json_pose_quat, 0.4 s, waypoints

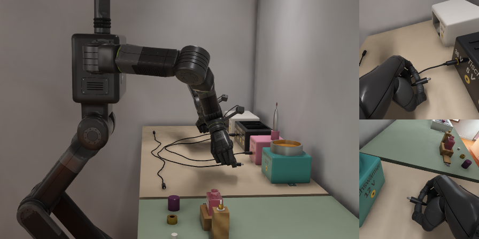R 483 -233 39, 39 -6 -92, -15 -99 0, 2, tips 18 34 106, 19 57 107, 6 45 63, -10 42 56, -22 42 51. L 460 242 41, 39 11 -92, 24 -97 -1, 2, tips 18 -34 106, 18 -57 108, 7 -45 63, -10 -42 56, -22 -42 52. Base. Camera 248 -1657 484, 3 98 -19, 100 -3 1
{"right": {"position": [0.483, -0.233, 0.039], "rotation": [0.014, 0.977, -0.072, 0.200], "gripper": 0.002, "thumb": [0.018, 0.034, 0.106], "index": [0.019, 0.057, 0.107], "middle": [0.006, 0.045, 0.063], "ring": [-0.010, 0.042, 0.056], "little": [-0.022, 0.042, 0.051]}, "left": {"position": [0.460, 0.242, 0.041], "rotation": [0.030, -0.972, -0.120, -0.202], "gripper": 0.002, "thumb": [0.018, -0.034, 0.106], "index": [0.018, -0.057, 0.108], "middle": [0.007, -0.045, 0.063], "ring": [-0.010, -0.042, 0.056], "little": [-0.022, -0.042, 0.052]}, "base": [0.000, 0.000, 0.000]}

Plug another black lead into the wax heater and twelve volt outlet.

{"right": {"position": [0.521, -0.239, 0.031], "rotation": [-0.006, 0.979, 0.026, 0.202], "gripper": 0.000, "thumb": [0.019, 0.042, 0.102], "index": [0.020, 0.050, 0.104], "middle": [0.006, 0.044, 0.064], "ring": [-0.010, 0.043, 0.055], "little": [-0.022, 0.042, 0.050]}, "left": {"position": [0.500, 0.186, 0.032], "rotation": [0.009, -0.978, -0.021, -0.205], "gripper": 0.000, "thumb": [0.019, -0.042, 0.102], "index": [0.021, -0.049, 0.103], "middle": [0.007, -0.045, 0.064], "ring": [-0.010, -0.043, 0.055], "little": [-0.022, -0.042, 0.051]}, "base": [0.001, 0.000, 0.000]}
